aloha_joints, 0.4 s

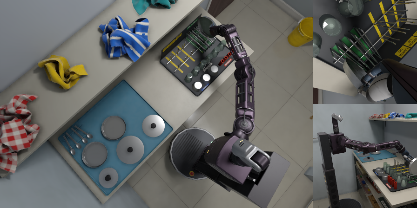R joints 68 67 -47 42 64 -59 -108, 503 -695 202, 25 -85 -46, 55 52 -66, 0, tips 14 38 103, 18 47 106, 3 46 105, -11 47 103, -23 46 92. Torso joints 712. Base. Camera 381 162 1290, 12 -17 -98, -81 -59 0
[1.190, 1.176, -0.812, 0.729, 1.115, -1.027, -1.881, 0.00, 0.014, 0.038, 0.103, 0.018, 0.047, 0.106, 0.003, 0.046, 0.105, -0.011, 0.047, 0.103, -0.023, 0.046, 0.092, 0.712, 0.000, 0.000, 0.000]

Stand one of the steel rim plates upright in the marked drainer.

[1.106, 1.153, -0.791, 0.673, 1.166, -0.942, -1.923, 0.00, 0.016, 0.070, 0.081, 0.015, 0.022, 0.092, 0.004, 0.037, 0.100, -0.010, 0.040, 0.100, -0.023, 0.047, 0.091, 0.712, 0.000, 0.000, 0.000]
